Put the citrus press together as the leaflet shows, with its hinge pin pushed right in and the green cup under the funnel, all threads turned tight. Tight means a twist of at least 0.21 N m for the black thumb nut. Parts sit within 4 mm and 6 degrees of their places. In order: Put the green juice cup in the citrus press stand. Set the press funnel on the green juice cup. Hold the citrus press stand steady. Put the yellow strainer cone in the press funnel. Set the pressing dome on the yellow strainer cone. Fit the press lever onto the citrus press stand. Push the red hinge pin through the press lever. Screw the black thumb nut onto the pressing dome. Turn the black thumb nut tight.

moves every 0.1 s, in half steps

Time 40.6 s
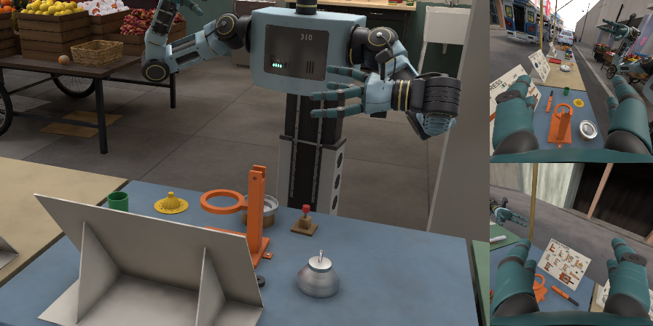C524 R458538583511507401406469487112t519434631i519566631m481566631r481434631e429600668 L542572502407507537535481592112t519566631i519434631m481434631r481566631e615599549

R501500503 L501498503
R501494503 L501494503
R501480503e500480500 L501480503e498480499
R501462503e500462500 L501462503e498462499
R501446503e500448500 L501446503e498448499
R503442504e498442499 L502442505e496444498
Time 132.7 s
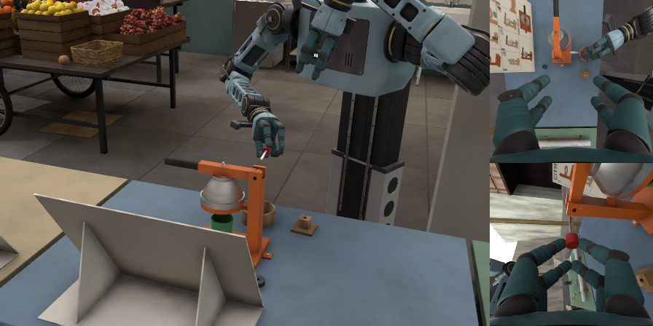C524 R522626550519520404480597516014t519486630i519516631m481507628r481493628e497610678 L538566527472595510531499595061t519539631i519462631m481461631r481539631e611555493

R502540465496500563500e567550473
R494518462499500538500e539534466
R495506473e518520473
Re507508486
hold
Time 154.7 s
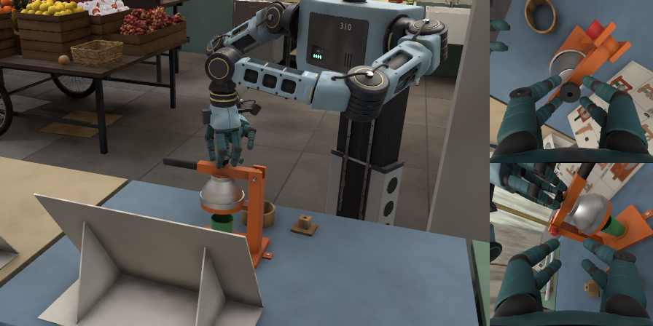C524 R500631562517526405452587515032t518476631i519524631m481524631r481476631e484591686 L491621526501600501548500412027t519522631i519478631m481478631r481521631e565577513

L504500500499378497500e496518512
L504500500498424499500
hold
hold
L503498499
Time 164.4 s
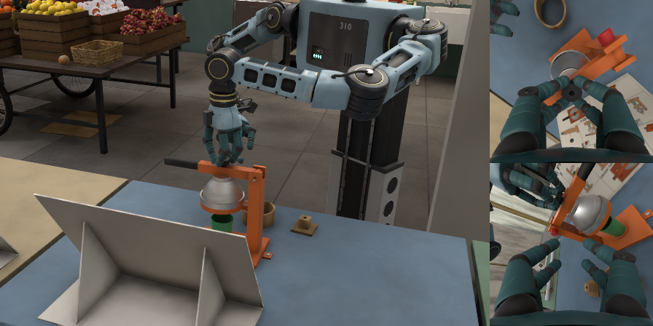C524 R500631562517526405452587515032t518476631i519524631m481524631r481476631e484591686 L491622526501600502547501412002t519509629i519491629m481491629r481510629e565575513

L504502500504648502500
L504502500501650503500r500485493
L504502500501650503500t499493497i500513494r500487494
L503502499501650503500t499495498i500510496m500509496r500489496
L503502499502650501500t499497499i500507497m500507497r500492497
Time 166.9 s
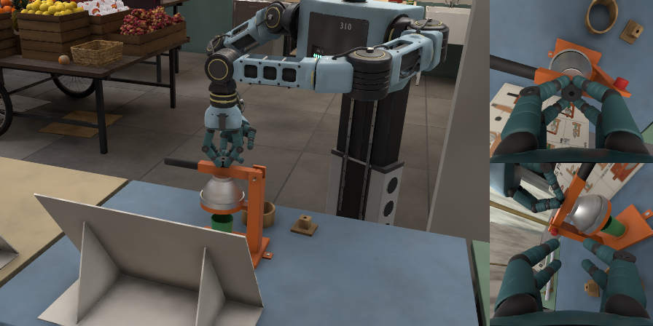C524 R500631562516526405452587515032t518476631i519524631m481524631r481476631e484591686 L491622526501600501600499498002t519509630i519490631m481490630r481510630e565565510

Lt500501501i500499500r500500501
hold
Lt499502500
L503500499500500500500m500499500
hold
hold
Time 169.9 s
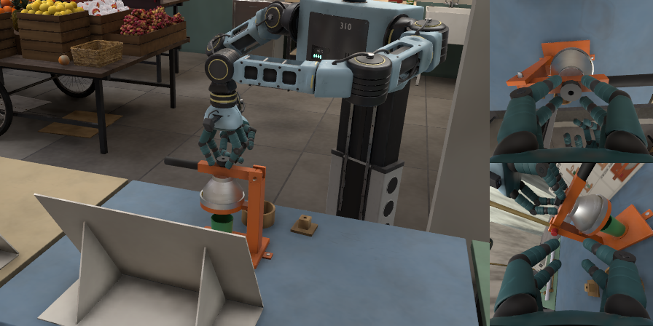C524 R500631562517526405452587515032t518476631i519524631m481524631r481476631e484591686 L491622527501600502404501526027t519521631i519479631m481478631r481522631e566568510

L503498499497350496500
L502498501497352496500
L502500501496352498500
L504500502498350499500e501514503
L504500500498350499500
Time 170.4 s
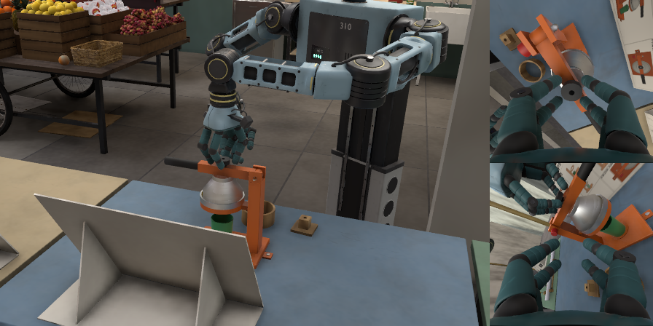C524 R500631562517526405452587515032t518476631i519524631m481524631r481476631e484591686 L491622527501600501434502425027t519521631i519479631m481478631r481522631e565569511

L504500500499350497500
L503498499499350497500
L502500501497350496500
L503498499497350496500
L504498500496352498500
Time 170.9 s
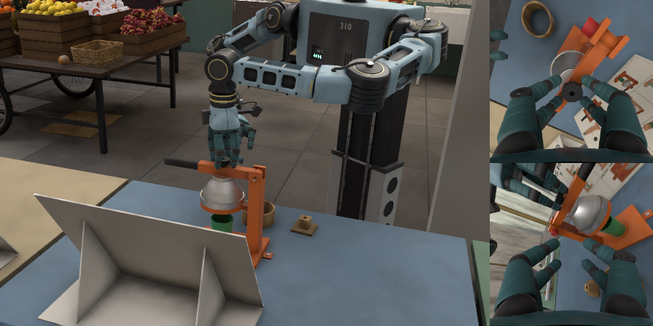C524 R500631562516526405452587515032t518476631i519524631m481524631r481476631e484591686 L491622527502600501538501408027t519521631i519479631m481478631r481522631e565572512

L504498500498360499500
L504500500498400499500
hold
L502500501500482500500
L502498501
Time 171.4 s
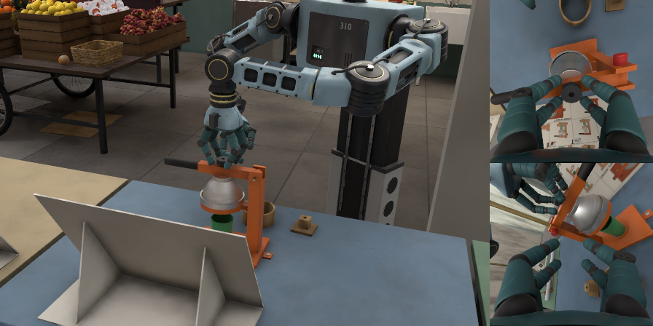C524 R500631562516526405452587515032t518476631i519524631m481524631r481476631e484591686 L491622527502600501587499450027t519521631i519479631m481478631r481522631e565573512

hold
hold
L505498498500502500500t500494500i500505500m500505500r500495500
L504496497500504500500
L503494499500506500500t500494500i500506500m500505500r500495500
L503494499500512500500t500494500i500505500m500506500r500495500
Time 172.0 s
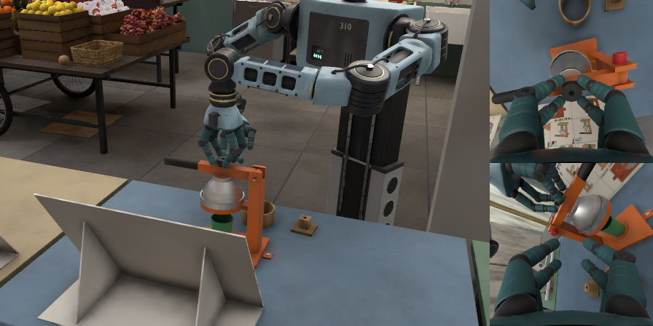C524 R500631562516526405452587515032t518476631i519524631m481524631r481476631e484591686 L491621526502600502586499449015t519515631i519484631m481483631r481517631e565573512

L504498500502550501500i500505500m500505500r500495500
L504502500501592503500t500496498i500506498m500506498r500494498
L504504500503628504500t500492496i500512495m500512495r500487495
L504504502501642503500t500491496i500514494m500513494r500486494
L502502501501648503500m500512495r500488495
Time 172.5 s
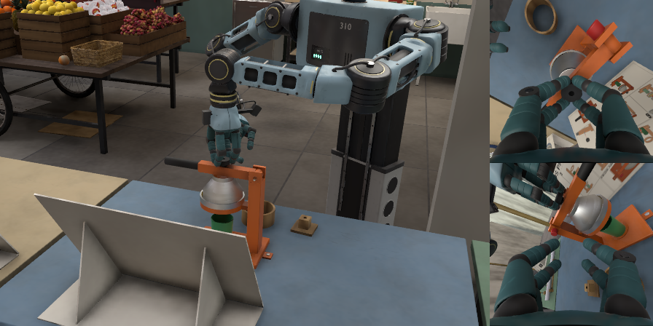C524 R500631562516526405452587515032t518476631i519524631m481524631r481476631e484591686 L491622526501600501527501404001t519508629i519491629m481491629r481510630e566571511

L504502502502650501500i500511495r500489495
L503502499504650502500i500510496m500510496r500490496
L503502499504650502500t499496499i500509497m500508497
L503502499503650504500i500508497m500507497r500492497
L503502499503650504500t499497499i500507497r500493497
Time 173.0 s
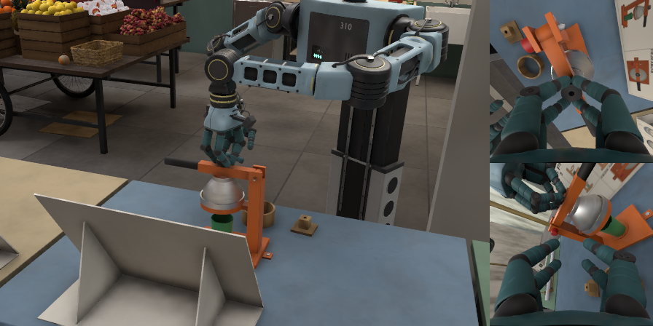C524 R500631562516526405452587515032t518476631i519524631m481524631r481476631e484591686 L491622526502600502425502433000t519508629i519491630m481491629r481509630e565569511

L502502501503650504500t499498499i500506498m500505498r500494498
L502502501503650504500t499499500i500504499m500504499r500496499
L502502501503650504500i500503499m500503499
L502502501503650504500t499499500r500497499
L502502501503650504500t499500500i500502499m500502499
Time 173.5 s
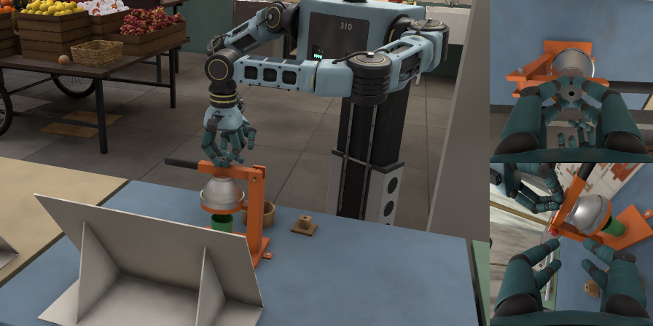C524 R500631561516526405452587515032t518476631i519524631m481524631r481476631e484591686 L491622526502600502407501538001t519508630i519491630m481490630r481510630e565567511

L502502501503652504500r500498499
L504502502503652504500t500501501i500501500m500501500r500499500
L504502502501650503500
L504502502502650501500
L502502501504650502500
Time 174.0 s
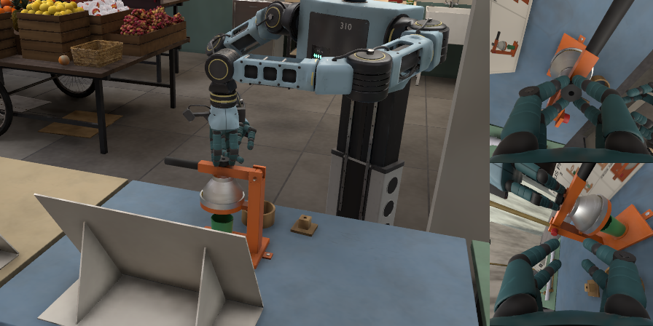C524 R500631562516526405452587515032t518476631i519524631m481524631r481476631e484591686 L491622526502600501494499600002t519509630i519490630m481489630r481510631e565566510

L502504501504650502500t499501500i500501500
L504504502504650502500m500501500r500499500
L504502502504650502500t499502500r500500499
L504502502504650502500i500500501m500500501r500501500
L504502502504650502500
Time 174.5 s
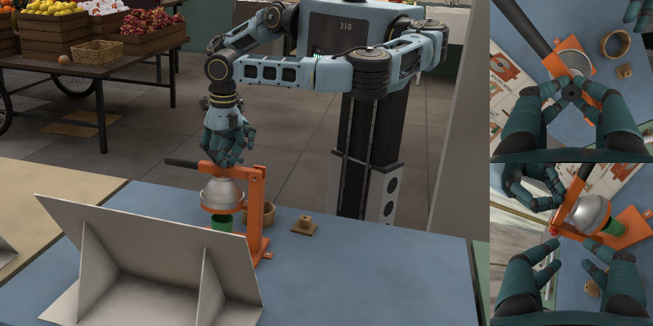C524 R500631561516526405452587515032t518476631i519524631m481524631r481476631e484591686 L491622526502600502587498550003t519510630i519490631m481490631r481511630e565565510

L504502502503642504500t500500501i500502499m500502499r500498499
L504502500501602503500t500499500
hold
L504502500500518500500t499501500i500501500m500501500r500499500
Lm500500501
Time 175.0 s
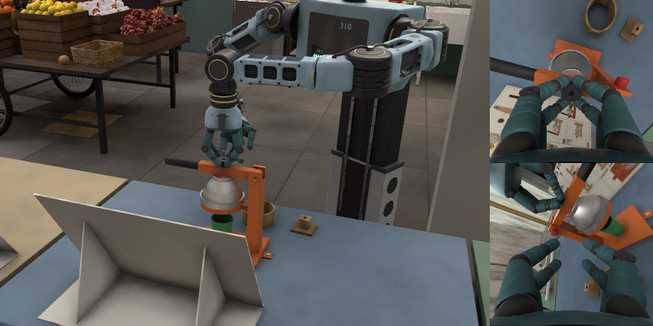C524 R500631562516526405452587515032t518476631i519524631m481524631r481476631e484591686 L491622526501600501600499496003t519509630i519490630m481490630r481511630e565564510

Li500501500
Lm500501500
L503500499500500500500
hold
hold
L504500500
L503498499500500500500
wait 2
L504500500
hold
L504500500500498500500t500503500i500497500m500497500r500502500
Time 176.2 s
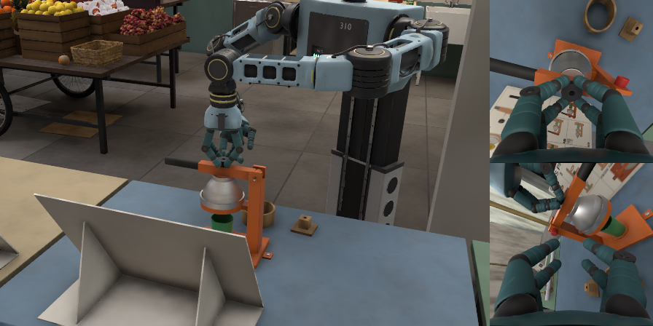C524 R500631562517526405452587515032t518476631i519524631m481524631r481476631e484591686 L491622526502600501600499495003t519510630i519490631m481490631r481511631e565564510

L504502500500496500500t500508501i500492501m500492501r500507501
L504500500500494500500t500511501i500489501m500489501r500510501
L504500502500484500500t500510501i500490501m500489501r500510501
L502498501500446500500t500505500i500494500m500493500r500506500
L502498501498404499500m500497500
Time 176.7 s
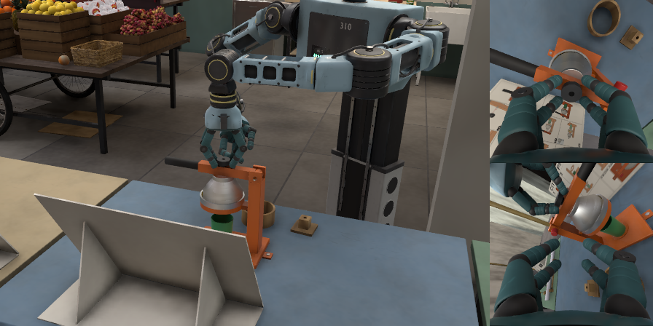C524 R500631562517526405452587515032t518476631i519524631m481524631r481476631e484591686 L491622527502600502599498514027t519522631i519479632m481478631r481521631e565564510

L503498499498370499500
L504498500498356499500
L504498500498352499500m500501500
L504498500499350497500
L504500500497350496500
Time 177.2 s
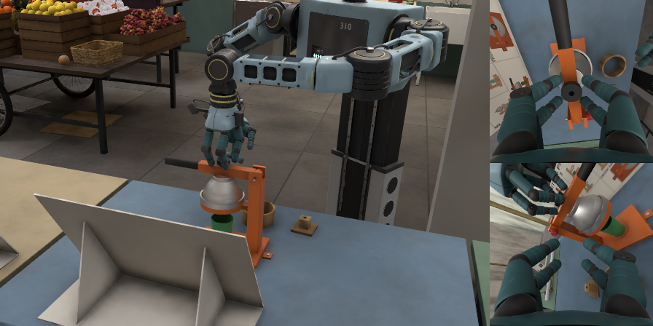C524 R500631562516526405452587515032t518476631i519524631m481524631r481476631e484591686 L491622526502600502535498594027t519522631i519478631m481479631r481522631e565565510

L504500502497350496500
L502500501496350498500
L502498501496350498500
L504498500496350498500
L504498500496350498500
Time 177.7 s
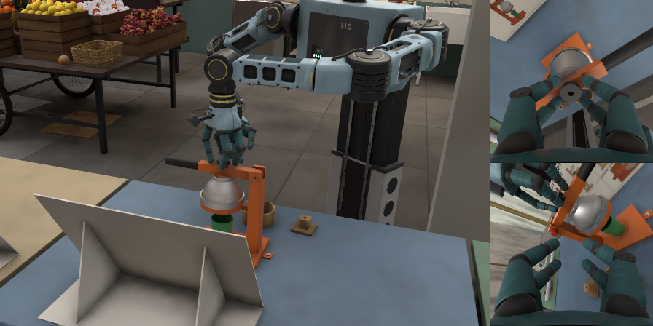C524 R500631562517526405452587515032t518476631i519524631m481524631r481476631e484591686 L491622527502600501431500573027t519522631i519478631m481479631r481522631e565566510

L504500500498350499500
L503500499498350499500
L503498499498350499500
L503498499497350496500
L504498502497350496500
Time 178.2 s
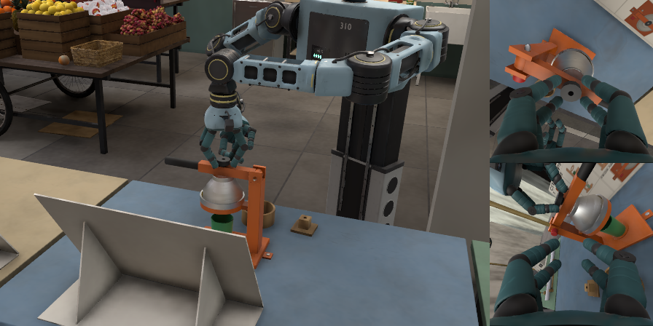C524 R500631562516526405452587515032t518476631i519524631m481524631r481476631e484591686 L491622526502600502405502470027t519522631i519478631m481479631r481522631e565567510

L504500502497352496500
L504500502496352498500
L504500500498350499500
L503498499498350499500
L503498499499350497500
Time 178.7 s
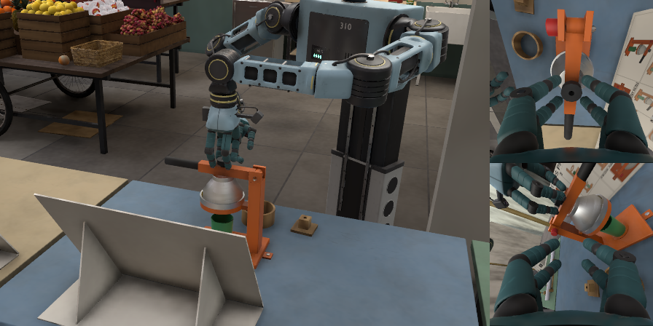C524 R500631562517526405452587515032t518476631i519524631m481524631r481476631e484591686 L491622526501600501485502401027t519522631i519478631m481479631r481522631e566568510

L503498499499350497500
L504500502499350497500
L504500502496350498500e497516505
L504500500497362496500
L503498499498404499500
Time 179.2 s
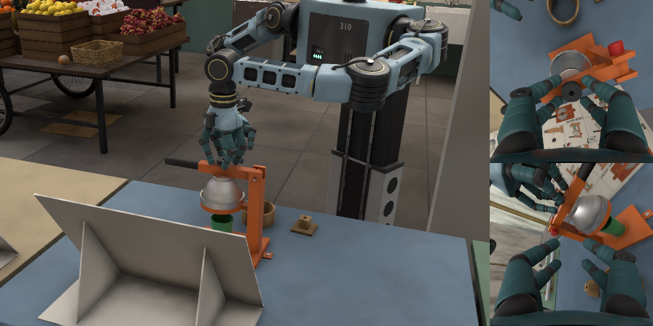C524 R500631562517526405452587515032t518476631i519524631m481524631r481476631e484591686 L491622527502600501580499440027t519522631i519478631m481479631r481522631e565571511

hold
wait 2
L504500500500500500500
Lt500499500i500502500m500502500r500498500
L504498502t500488500i500511500m500511500r500488500
L504496502500502500500t500493498i500511497m500511497r500489497
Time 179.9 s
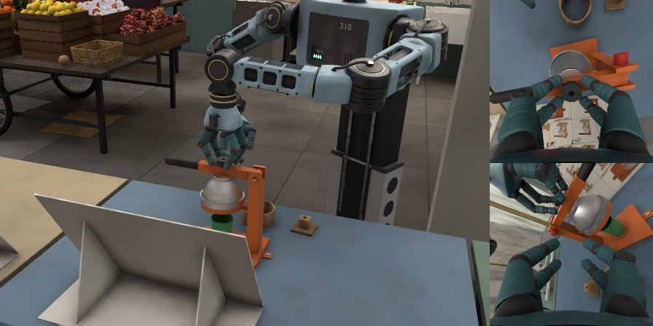C524 R500631562516526405452587515032t518476631i519524631m481524631r481476631e484591686 L491622526502600501587499450021t519519631i519481631m481482631r481519631e565571511

L502496501500504500500t500496500i500505500m500505500r500495500
L503496499500506500500t500498500i500504499m500504499r500496499
L504498502502534501500t500488496i500517493m500517493r500482493
L504500502501576503500t500479489i500530482m500529482r500469482
L504502502501616503500t500481489i500531480m500529481r500469480
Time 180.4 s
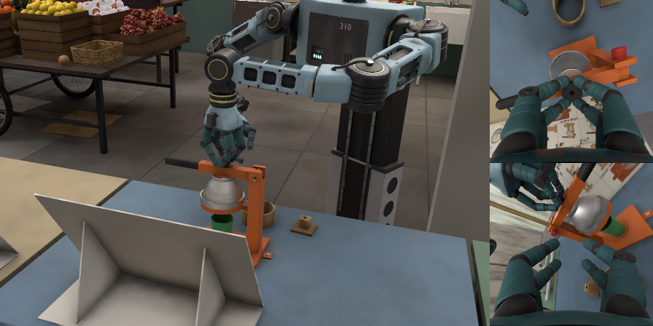C524 R500631562517526405452587515032t518476631i519524631m481524631r481476631e484591686 L491622527502600502576500435000t519508628i519492629m481494628r481508629e565571511

L504500500501638503500t499484491i500527483m500525484r500474483
L504500500504646502500t499486493i500524485m500522486r500476485
L504500500504648502500m500521487r500477486
L503502499503648504500i500524486
L503502499501650503500t498487494i500523487m500520488r500478487
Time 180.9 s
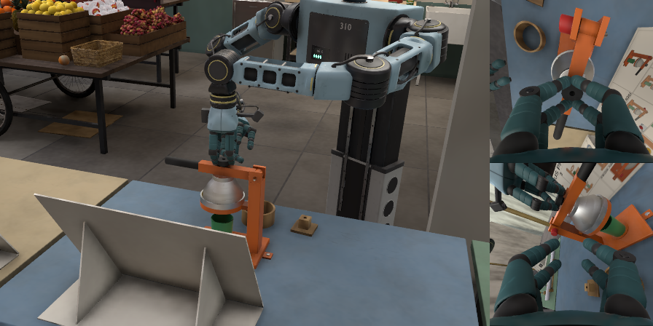C524 R500631562516526405452587515032t518476631i519524631m481524631r481476631e484591686 L491623527502600502481502402000t520506628i519493628m481497627r481506628e565569511

L503502499501650503500t498488494m500519488
L503502499501650503500i500522488m500518489r500479488
L501502498503650504500t499489495i500521489m500517490r500480489
L501502498503650504500t499490495i500520489m500516490r500481490
L501502498504650502500t499490496i500519490m500516491r500482491
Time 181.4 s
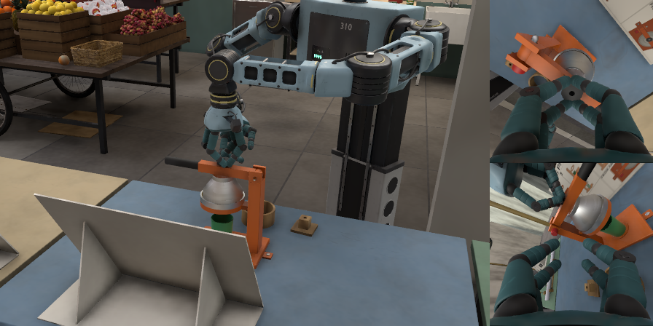C524 R500631562516526405452587515032t518476631i519524631m481524631r481476631e484591686 L491623527502600501403502474000t520506628i519492629m481496628r481506629e565567511

L503502499504650502500t498491496m500515491r500483491
L503502499504632502500i500518491m500514492r500484491
L502502501503608504500t498492497i500517492m500513493r500485492
L502502501503584504500t499493497i500515493m500512494r500486493
L502502501502574501500m500512494
